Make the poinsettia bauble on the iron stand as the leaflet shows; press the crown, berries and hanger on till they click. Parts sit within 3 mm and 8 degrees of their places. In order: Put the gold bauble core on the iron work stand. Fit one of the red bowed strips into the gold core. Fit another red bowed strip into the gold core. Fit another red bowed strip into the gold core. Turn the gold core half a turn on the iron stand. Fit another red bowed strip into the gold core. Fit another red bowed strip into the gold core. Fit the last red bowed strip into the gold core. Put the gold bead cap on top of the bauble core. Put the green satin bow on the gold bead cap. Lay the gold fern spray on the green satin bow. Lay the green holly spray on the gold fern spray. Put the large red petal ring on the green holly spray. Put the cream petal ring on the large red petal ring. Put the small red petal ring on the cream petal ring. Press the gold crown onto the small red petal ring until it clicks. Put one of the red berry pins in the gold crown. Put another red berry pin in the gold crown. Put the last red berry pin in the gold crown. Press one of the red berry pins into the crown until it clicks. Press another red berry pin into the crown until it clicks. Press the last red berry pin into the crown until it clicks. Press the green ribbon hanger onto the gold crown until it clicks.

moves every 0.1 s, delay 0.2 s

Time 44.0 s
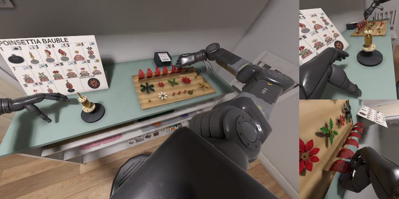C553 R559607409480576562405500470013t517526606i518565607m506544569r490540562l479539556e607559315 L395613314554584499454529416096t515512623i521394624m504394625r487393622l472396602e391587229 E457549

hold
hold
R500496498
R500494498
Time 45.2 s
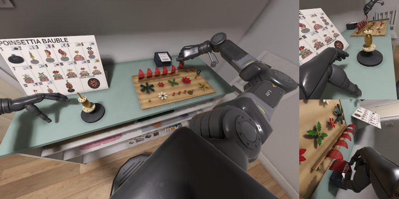C553 R558592408480576562405500469012t517527606i518565608m506544568r490541561l478540555e608558314 L395613314554584499454529416096t515512623i521394624m504394625r487393622l472396602e391587229 E457549

R473466463500492500500
R470475459499491500500
R467482457499491500500
R466487456499491500500
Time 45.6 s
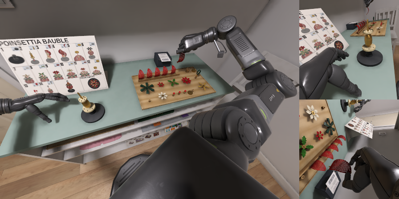C553 R550575397474576560408500461012t517527606i518565608m506544568r490541561l478540555e609560312 L394613314554584499453529416096t515512623i521394624m504394625r487393622l472396602e391587229 E457549

R465493456499491500500
R464496456499491500500e501505497
R463500457499491501500
R463502457500491501500
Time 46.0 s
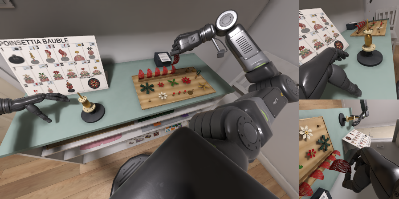C553 R536570379467576556414500450012t517527606i518565608m506544568r490541561l478540555e611560309 L395613314554584499454529416096t515512623i521394624m504394625r487393622l472396602e391587229 E457549

R463504458499491500500
R463505458499491500500
R462507458499491501500
R462508460500492501500
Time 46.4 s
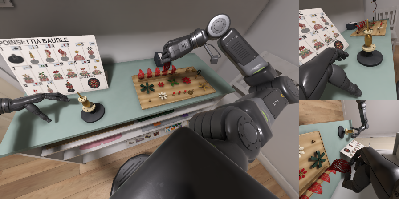C553 R520571361461577551420500439012t517527606i518565608m506544568r490541561l478540555e611561309 L395613314554584499454529416096t515512623i521394624m504394625r487393622l472396602e391587229 E457549

R461509460500492500500
R460510461499491500500
R459512462499491501500
R458513463499491501500
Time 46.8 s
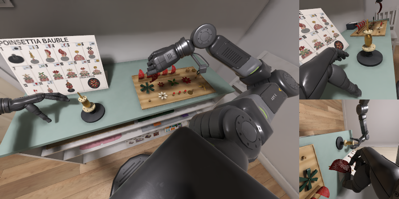C553 R506574347456577546427499432012t517527606i518565608m506544568r490541561l478540555e609558313 L395613314553584499454529416096t515512623i521394624m504394625r487393622l472396602e391587229 E457549

R458513465500491500500
R457513466500491500500
R456514468500491500500e459483537 Le501500500
R455514470499492500500
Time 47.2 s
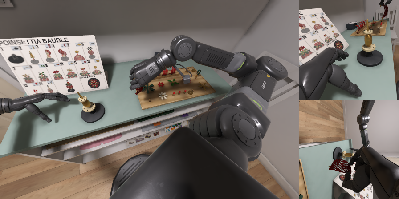C553 R489579331451577539436499423012t517527606i518565608m506544568r490541561l478540555e600552325 L395613314553584499453529416096t515512623i521394624m504394625r487393622l472396602e391587229 E457549

R453513474500492501500
R451515477500491501500
R448514483500491501500
R448512490500492500500e436492520
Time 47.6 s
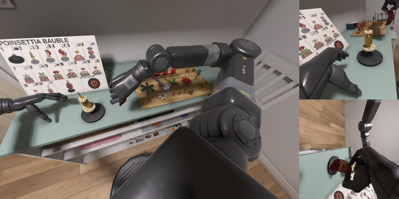C553 R471586319447578533446498416012t517527606i518565608m506544568r490541561l478540555e580546341 L395613315554584499454529416096t515512623i521394624m504394625r487393622l472396602e392587229 E457549

R453509498500493500500
R461506505500494501500
R470503509
R477502510
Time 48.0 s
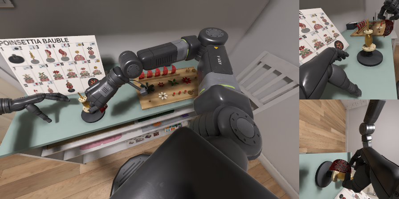C553 R448592312443578525458498409012t517527606i518565608m506544568r490541561l478540555e555543349 L395613314554584499454529416096t515512623i521394624m504394625r487393622l472396602e392587229 E457549

R483501508
R488501505
R494500503
hold
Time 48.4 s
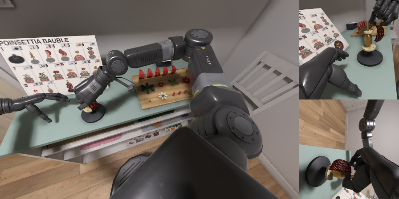C553 R437594316442578523461497408012t517527606i518565608m506544568r490541561l478540555e545545351 L395613314554584499454529416096t515512623i521394624m504394625r487393622l472396602e392587229 E457549

hold
hold
R500499499
hold
hold
